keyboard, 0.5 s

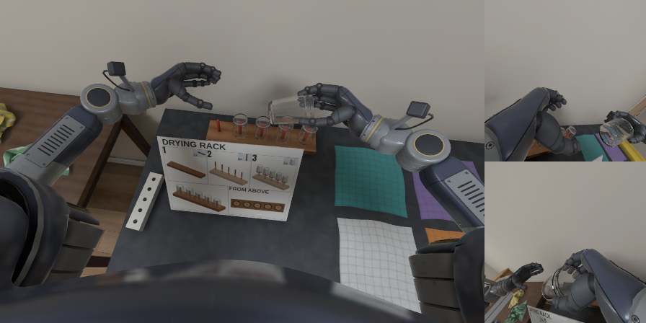R 141 392 325, -97 24 8, 7 -7 100, 54, tips 14 12 124, 21 80 126, 3 82 126, -13 76 122, -28 90 109. L -75 403 389, 94 31 -13, -17 9 -98, 78, tips 15 0 124, 21 -93 126, 4 -93 126, -13 -94 122, -28 -95 107. Base. Head 6 64. Camera 800, 0 90 43, 100 0 0

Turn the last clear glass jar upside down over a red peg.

R> a53 r1 w15 k3 e1 j13 x15 L> a4 r6 s27 k6 q3 l14
